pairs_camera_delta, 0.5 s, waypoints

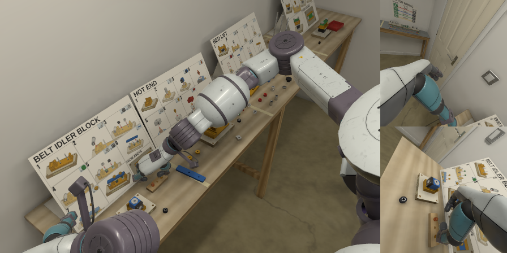R -141 187 1258, -11 53 84, -93 23 -27, 19, tips 24 30 133, 25 86 135, 8 55 93. L -288 221 650, -42 3 91, 74 -56 36, 119, tips 21 13 152, 30 -130 154, 6 -130 154. Base. Camera 1017, 0 -76 -65

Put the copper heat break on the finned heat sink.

R: position x=+1 y=+34 z=+27 rotation rx=-16.5 ry=+4.6 rz=-4.8 grip=-8 thumb thumb_x=+0 thumb_y=+4 thumb_z=+0 index index_x=+0 index_y=-7 index_z=+0 middle middle_x=+0 middle_y=+0 middle_z=-1 | L: position x=+0 y=+0 z=+0 | base forward=+0 left=+0 turn_left=+0.0
